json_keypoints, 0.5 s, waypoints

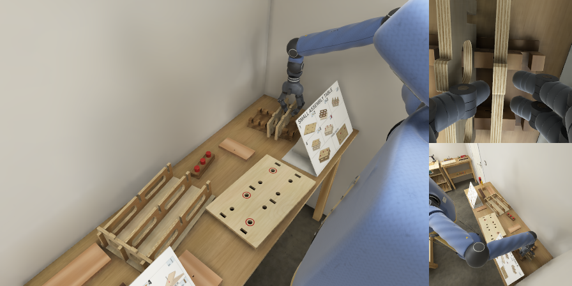R 747 -713 109, -2 0 -100, -97 -24 2, 23, tips 0 -23 176, 15 22 178, -15 22 178. Base. Camera 45 472 1083, 56 -49 -67, -70 -72 -5
{"arm": {"points": [749.4, -712.7, 228.8, 767.8, -708.0, 108.4, 726.1, -718.1, 109.2], "thumb": [0.0, -23.3, 176.4], "index": [15.2, 22.2, 178.0], "middle": [-15.2, 22.0, 177.7]}, "base": [0.0, 0.0, 0.000]}

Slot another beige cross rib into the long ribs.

{"arm": {"points": [749.7, -712.9, 228.0, 763.6, -709.2, 107.7, 730.7, -716.9, 108.4], "thumb": [0.0, -19.0, 176.2], "index": [15.2, 17.2, 178.0], "middle": [-15.2, 18.1, 177.8]}}
